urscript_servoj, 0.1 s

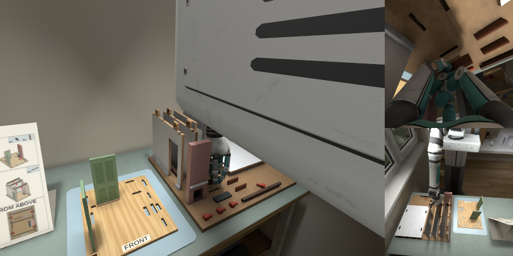R joints 11 73 89 -1 31 165, 506 -87 68, -23 4 -97, -97 -8 22, 5, tips 0 -5 144, -20 7 92, 7 11 150, -7 11 150, 14 4 119. Torso joints 934. Base. Camera 58 258 469, 82 -45 -36, -46 -89 5
servoj([0.1920, 1.2740, 1.5542, -0.0091, 0.5449, 2.8773])
rq_move(247)
set_thumb([0.000, -0.005, 0.144])
set_index([-0.020, 0.007, 0.092])
set_middle([0.007, 0.011, 0.150])
set_ring([-0.007, 0.011, 0.150])
set_little([0.014, 0.004, 0.119])
set_torso([0.934])
set_base([0.000, 0.000, 0.0000])

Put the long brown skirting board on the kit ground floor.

servoj([0.1928, 1.1342, 1.6568, -0.0088, 0.5851, 2.8761])
rq_move(255)
set_thumb([0.000, 0.003, 0.139])
set_index([-0.020, 0.007, 0.094])
set_middle([0.004, 0.005, 0.147])
set_ring([-0.004, 0.003, 0.146])
set_little([0.016, 0.005, 0.115])
set_base([0.000, 0.000, -0.0001])
